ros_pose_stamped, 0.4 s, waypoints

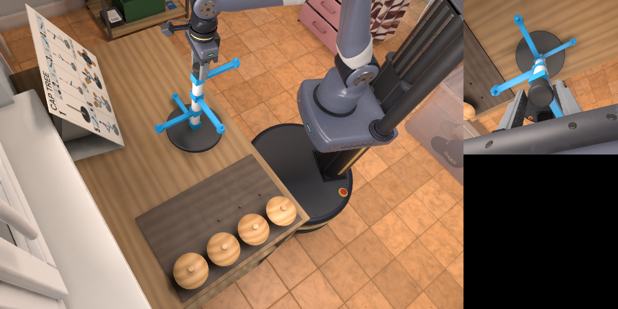R 567 1 302, 1 -1 -100, 22 -97 1, 46. Base. Camera 707 644 1005, -21 -45 -87, -97 20 13
pose: {position: {x: 0.5666, y: 0.0010, z: 0.3018}, orientation: {x: 0.994, y: 0.112, z: 0.003, w: 0.004}}
gripper: {position: 0.0459}
base: {forward: 0.0000, left: 0.0000, turn_left: 0.000}

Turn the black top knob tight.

pose: {position: {x: 0.5673, y: 0.0006, z: 0.3028}, orientation: {x: 0.952, y: 0.307, z: 0.006, w: 0.000}}
base: {forward: 0.0000, left: 0.0000, turn_left: -0.001}
